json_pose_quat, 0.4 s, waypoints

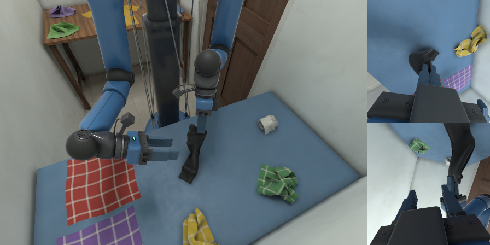R 485 -161 983, 18 93 -33, -90 2 -43, 56. L 421 -30 931, 37 -16 -91, 82 -41 41, 5. Base. Camera 736 -228 1444, -56 23 -79, 36 93 2
{"right": {"position": [0.485, -0.161, 0.983], "rotation": [0.520, -0.652, 0.491, 0.253], "gripper": 0.056}, "left": {"position": [0.421, -0.030, 0.931], "rotation": [0.171, 0.830, 0.517, 0.117], "gripper": 0.005}, "base": [0.000, 0.000, 0.000]}

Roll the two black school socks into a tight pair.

{"right": {"position": [0.474, -0.123, 1.005], "rotation": [0.588, -0.655, 0.397, 0.260]}, "left": {"position": [0.438, 0.000, 0.974], "rotation": [0.224, 0.759, 0.585, 0.176], "gripper": 0.000}}
